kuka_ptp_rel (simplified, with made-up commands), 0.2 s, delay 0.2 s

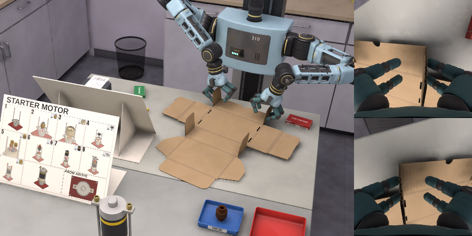R joints 140 23 -133 129 -56 36 173, 343 -22 40, 4 28 -96, 13 95 29, 41, tips 19 -29 113, 19 28 113, -19 28 113, -19 -29 113. L joints 93 68 -91 129 102 -78 -37, 366 165 40, -4 -29 -96, 12 95 -29, 40, tips 19 28 113, 19 -28 112, -19 -28 112, -19 29 113. Torso joints 601. Base. Camera 2009 495 1124, -76 -33 -56, -42 91 3

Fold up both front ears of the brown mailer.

R: PTP_REL {A1 -0.55, A2 -1.99, A3 -3.62, A4 0.59, A5 -0.02, A6 -7.07, A7 -1.25}
R: GRIP(40.0)
L: PTP_REL {A1 -2.44, A2 0.76, A3 -1.19, A4 -0.50, A5 -0.13, A6 3.67, A7 -2.61}
L: GRIP(40.0)
